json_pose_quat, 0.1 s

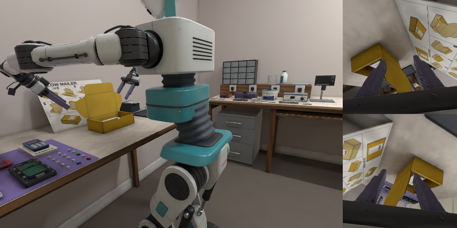R 607 -175 151, -1 69 -72, -94 -24 -22, 64. L 627 186 157, 1 -71 -71, 94 -24 24, 64. Base. Camera -343 623 300, 55 -80 -23, -83 -56 -4
{"right": {"position": [0.607, -0.175, 0.151], "rotation": [0.301, -0.757, 0.537, 0.218], "gripper": 0.064}, "left": {"position": [0.627, 0.186, 0.157], "rotation": [0.314, 0.756, 0.532, -0.216], "gripper": 0.064}, "base": [0.000, 0.000, 0.000]}

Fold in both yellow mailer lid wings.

{"right": {"position": [0.634, -0.167, 0.153], "rotation": [0.309, -0.759, 0.530, 0.219]}, "left": {"position": [0.628, 0.184, 0.157], "rotation": [0.314, 0.756, 0.532, -0.217]}}
